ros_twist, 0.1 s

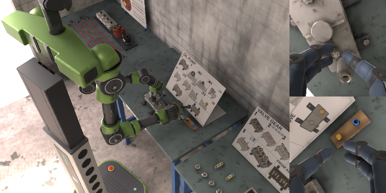R 507 -304 958, 45 -9 -89, -72 -63 -30, 19, tips 0 -19 146, 12 17 147, -12 17 147. L 515 -80 928, 0 0 -100, 73 -68 0, 13, tips 0 16 145, 12 -14 147, -12 -15 146. Base. Camera -474 -1051 2517, 45 49 -75, 68 -73 -8

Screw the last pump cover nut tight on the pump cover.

right_twist: {linear: {x: 0.000, y: 0.000, z: 0.000}, angular: {x: 0.00, y: 0.00, z: 0.00}}
right_gripper: {position: 0.019}
right_thumb: {thumb_x: 0.000, thumb_y: 0.000, thumb_z: 0.000}
right_index: {index_x: 0.000, index_y: 0.000, index_z: 0.000}
right_middle: {middle_x: 0.000, middle_y: 0.000, middle_z: 0.000}
left_twist: {linear: {x: 0.000, y: 0.008, z: -0.009}, angular: {x: 0.00, y: 0.00, z: 0.00}}
left_gripper: {position: 0.004}
left_thumb: {thumb_x: 0.000, thumb_y: 0.000, thumb_z: 0.000}
left_index: {index_x: 0.000, index_y: 0.000, index_z: 0.000}
left_middle: {middle_x: 0.000, middle_y: 0.000, middle_z: 0.000}
cmd_vel: {linear: {x: 0.000, y: 0.000}, angular: {z: 0.00}}
